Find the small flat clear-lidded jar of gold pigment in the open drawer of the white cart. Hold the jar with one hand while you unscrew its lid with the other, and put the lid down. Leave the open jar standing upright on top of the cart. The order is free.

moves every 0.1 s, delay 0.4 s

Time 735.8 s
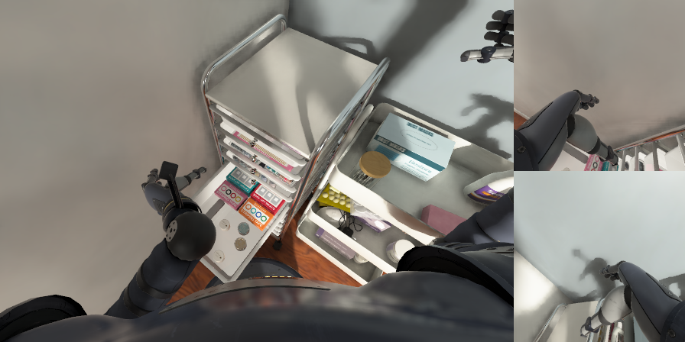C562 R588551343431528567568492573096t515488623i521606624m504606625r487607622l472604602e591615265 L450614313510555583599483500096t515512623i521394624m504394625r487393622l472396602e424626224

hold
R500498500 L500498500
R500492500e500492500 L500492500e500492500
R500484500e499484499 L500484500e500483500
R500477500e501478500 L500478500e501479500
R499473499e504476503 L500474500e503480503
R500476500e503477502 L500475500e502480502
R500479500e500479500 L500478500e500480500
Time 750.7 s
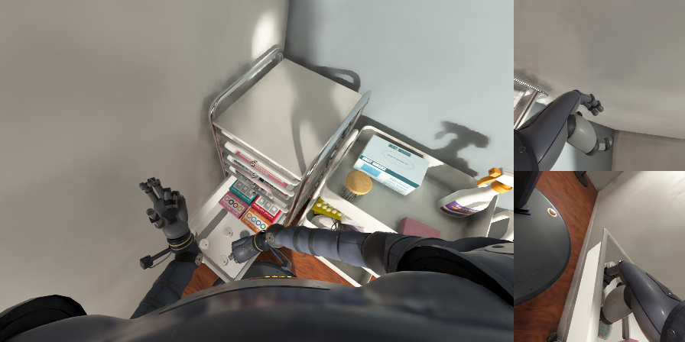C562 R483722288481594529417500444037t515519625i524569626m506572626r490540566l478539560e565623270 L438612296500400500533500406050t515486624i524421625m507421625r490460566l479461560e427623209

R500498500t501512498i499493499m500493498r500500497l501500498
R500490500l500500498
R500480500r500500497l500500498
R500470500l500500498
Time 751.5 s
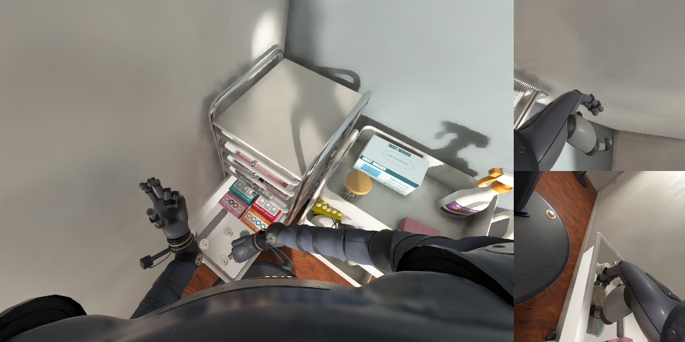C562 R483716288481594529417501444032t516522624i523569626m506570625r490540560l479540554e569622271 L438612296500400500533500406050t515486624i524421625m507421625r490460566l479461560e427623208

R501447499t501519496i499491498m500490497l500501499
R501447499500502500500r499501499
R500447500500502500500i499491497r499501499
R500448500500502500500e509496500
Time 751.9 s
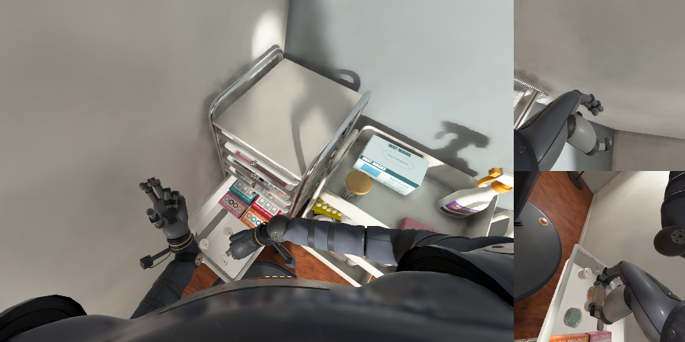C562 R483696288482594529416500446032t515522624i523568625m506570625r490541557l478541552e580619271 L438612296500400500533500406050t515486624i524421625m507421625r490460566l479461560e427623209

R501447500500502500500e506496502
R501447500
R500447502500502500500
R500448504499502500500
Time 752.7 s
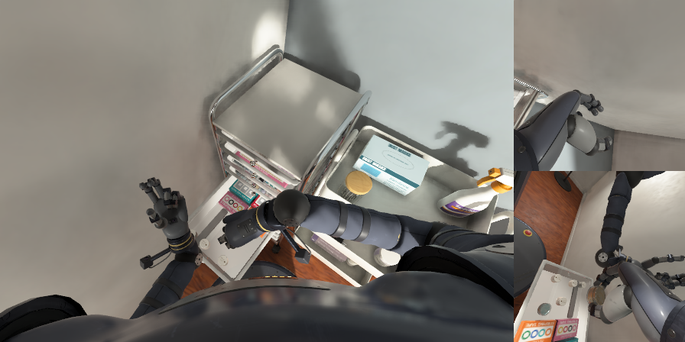C562 R484649288483594531413500451032t515522624i524568625m507570625r490542556l478542551e589614273 L438612296500400500533500406050t515486624i524421625m507421625r490460566l479461560e427623209

R497452523498502499500
R495454526497501499500
R494456529497501499500t501516496i499493498m499491497r500501499
R494459529498501499500t501514497i499494499m499492498
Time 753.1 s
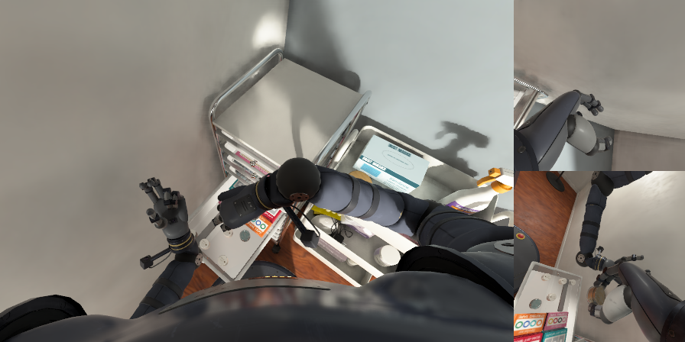C562 R484626294485594530411500454032t515522624i524568625m507570625r490542556l478542551e585611284 L438612296500400500533500406050t515486624i524421625m507421625r490460566l479461560e427623209

R494464527498500498500t501513497m500493498
R496473521
R497482514499500500500
R499492506499500500500
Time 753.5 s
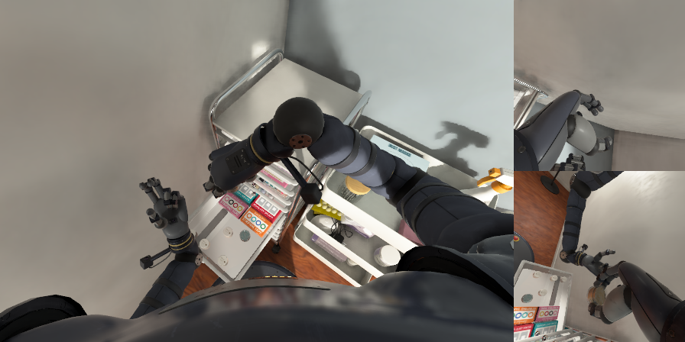C562 R482606305487595527410500456032t515522624i524568625m506570625r490543556l478542551e575604299 L438612296500400500533500406050t515486624i524421625m507421625r490460566l479461560e427623208

hold
R500500500
hold
L501500501
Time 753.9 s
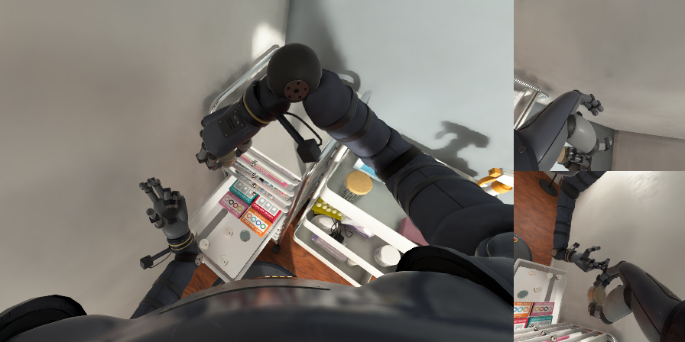C562 R481596313488596525410500456032t515522624i524569625m506570625r490543556l478542551e569596309 L438612296500400500533500406050t515486624i524421625m507421625r490460566l479461560e428623208

R500500500501500501500 L509500504e499502506
L519500507e499503513
R501500500501500502500 L530500512e500505523
R501500500501500502500 L539500517e505507531
R501500500501500502500 L545500519e517508530
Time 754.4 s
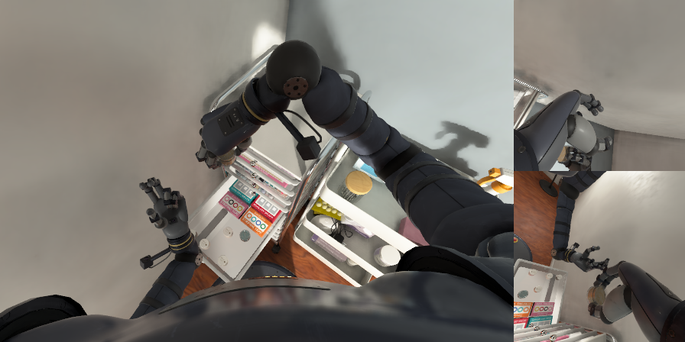C562 R481595313488596524410500456032t515522624i524569625m506570625r490543556l478542551e568596309 L438612296500400500533500406050t515486624i524421625m507421625r490460566l479461560e427623209

R501500500502500502500 L547500519
L548500519
L546498519
L540491517
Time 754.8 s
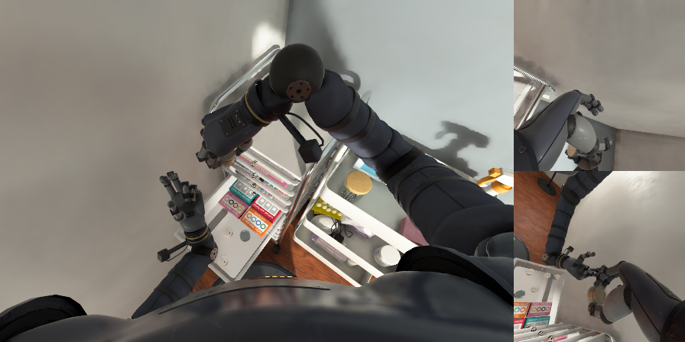C562 R481595313486596526410499456032t515522624i524569625m506570625r490543556l478542551e570597308 L451612301500400500533500406050t515486624i524421625m507421625r490460566l479461560e428626218

L531483514e513499518
L518479508e501499510
L506478503e496500500
L501481500
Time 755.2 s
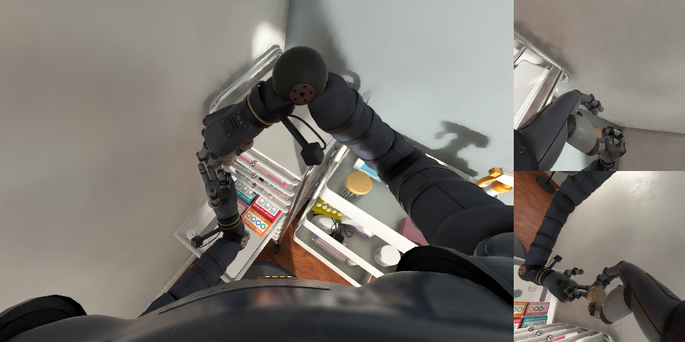C562 R481595313484595528410498456032t515522624i524569625m506570625r490543556l478542551e570597308 L471612310500400500533500406050t515486624i524421625m507421625r490460566l479461560e442628230

L500484499
L500491500
hold
hold
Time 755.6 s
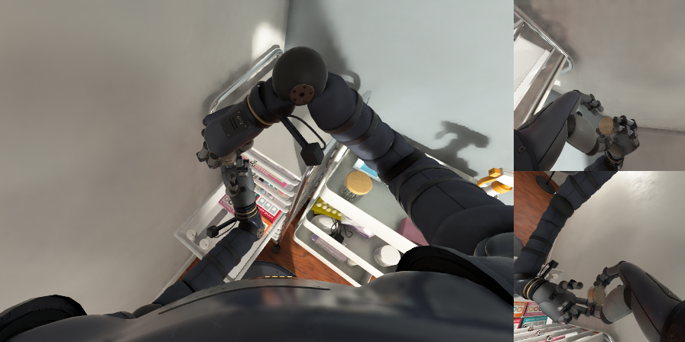C562 R481595313484595527410498456032t515522624i524569625m506570625r490543556l478542551e570597307 L480603314500400500533500406050t515486624i524421625m507421625r490460566l479461560e445627234

hold
Lt500495500i500505500m500505500
L500500501
Lt500495500i500505500m500505500
Lt500496500i500505500m500505500
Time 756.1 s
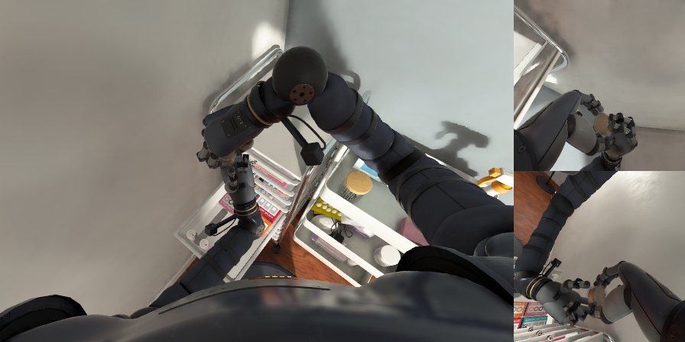C562 R481595313484595527410498456032t515522624i524569625m506570625r490543556l478542551e570597308 L480599314500400500533500406050t515486624i524421625m507421625r490460566l479461560e444628233

Lt500496500i500505500m500505500
Lt500496500i500505500m500505500
Lt500493499i500504499m500504499
Lt502477494i499511497m499511496r500500498l500500498
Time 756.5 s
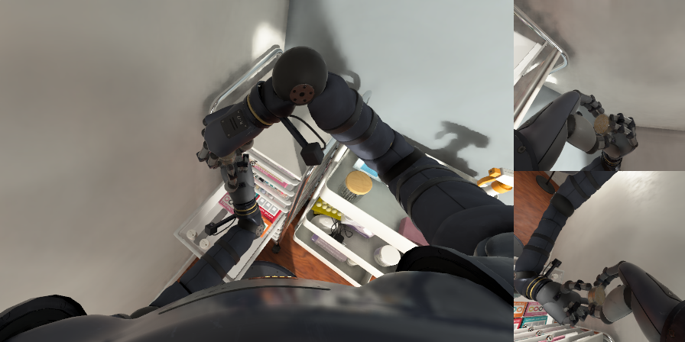C562 R481595313484595527410498456032t515522624i524569625m506570625r490543556l478542551e570597308 L480599315500400500533500406040t515481624i524426625m507426625r490460566l479461560e444628234

Lt504462486i498518494m499518492r500500497
Lt504459483i497521493m499520491r500500497l501500497
Rt500509498i500495499m499494498 Lt504459483i497522493m499521491r500500497
Rt500503500i500499500m500498500 Lt503466487i497519494m499518493r500500497l501499497
Rt500499500i500501500m500501500 Lt502471491i498516496m500516495r500500497
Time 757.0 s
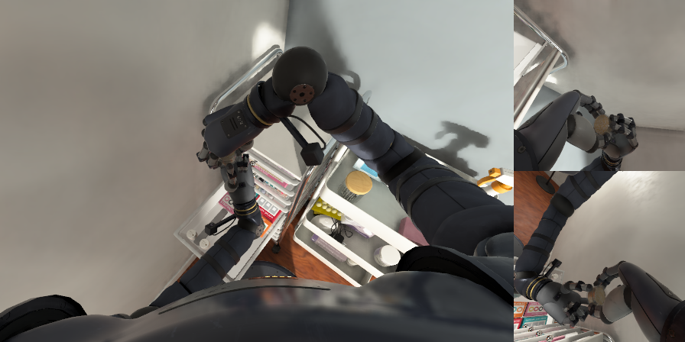C562 R481595313484595527410498456032t516522624i524569625m506570625r490543556l478542551e570597308 L480599315500400500533500406034t515478624i524430625m506430625r490460565l479461559e444628234

Rt499498500i500503500m501503500 Lr500500497l500500498
Rt499497500i500504500m500504500 Lt502471490r500499497l500500498
Rt499497500i500505500m500504500
Rt499496500i500506500m500505500r500498504l501498502
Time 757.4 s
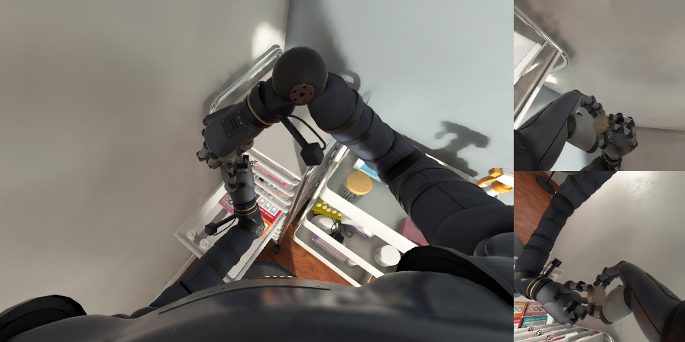C562 R481595313484595528410498456033t517521624i524568625m506570626r490543556l478542551e570597308 L480599315500400500533500406031t515476624i524431625m505430625r490460561l479461556e444628233

Rt499498500r500499504l500499503 Lm500516494r499499498l500499499
Rr500498507l500498506
hold
Rr500500504l500500502 Lr500498499l500499499
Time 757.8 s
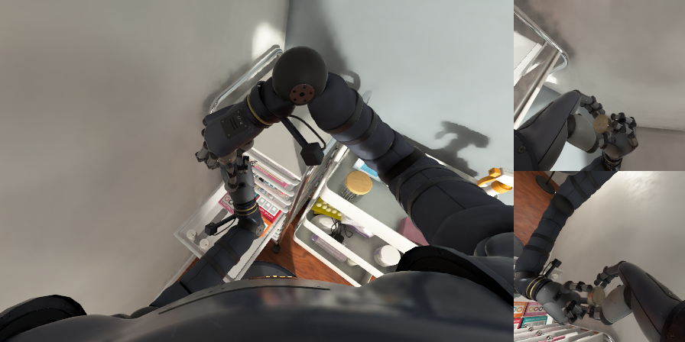C562 R481595313484595527410498456039t516519624i524572625m506574626r490543556l478542551e570597308 L480599315500400500533500406032t515477624i524430625m506430626r490460558l479460553e444628233

Rr500500502l501500502
R500500500499501500500r500500502
R499499500498503500500
R499498501497505499500r500500501l500500501
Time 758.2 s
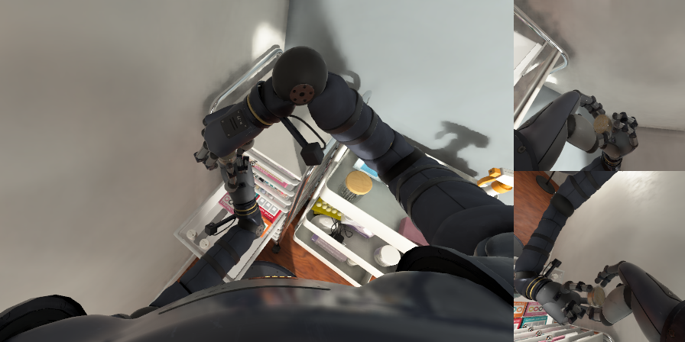C562 R481595313484595527410498456047t515516624i524577625m506578626r490540563l478539557e570597308 L480599315500400500533500406032t515477624i524430625m506430626r490459556l478459552e444628234

R499496503495508498500
R499495504493511498500
R498495504491512497500e490500503
R498496503491513497500
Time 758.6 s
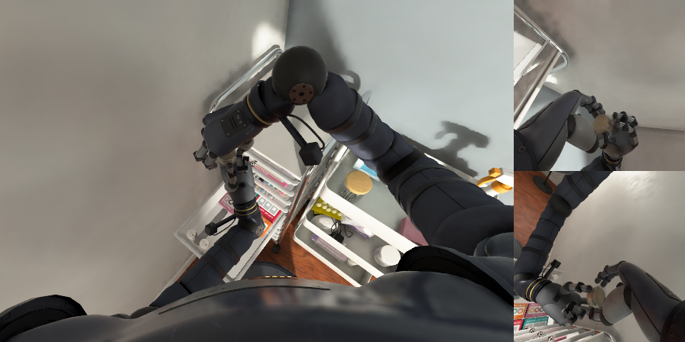C562 R480595313485595526409497458047t515516624i524577625m506578626r490540565l479539559e570597308 L480599315500400500533500406032t515477624i524430625m506430626r490457556l478458551e444628234

R499497502491514497500
R499499501491513497500
R499500501492512498500
R500500501493511498500
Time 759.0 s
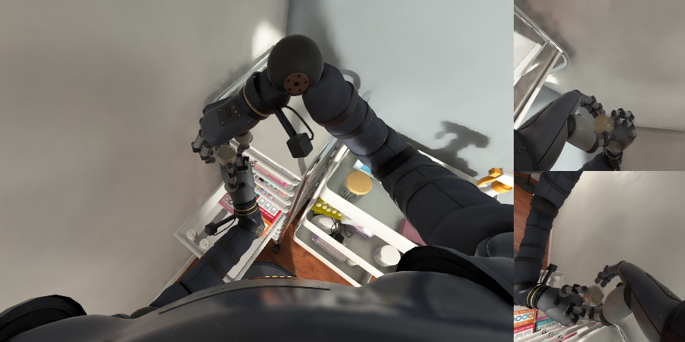C562 R480593315492598516403497474047t515516624i524577625m506578626r490540566l478539559e567596309 L480599315500400500533500406032t515477624i524430625m506430626r490457556l478458551e444628233

R500500501495508498500
R500500501497505499500
R500500500498503500500
hold
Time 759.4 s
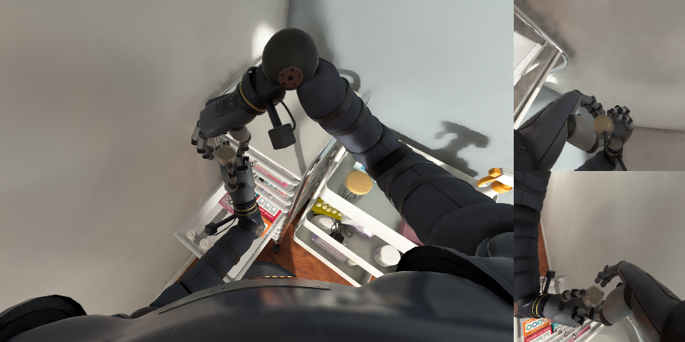C562 R480593315498600505400499494047t515516624i524577625m506578626r490540566l478539559e564596310 L480599315500400500533500406032t515477624i524430625m506430626r490457556l478458551e445628234

hold
Rt500504500i500496500m500495500
Rt500505500i500495500m500494500
Rt500505500i500495500m500494500
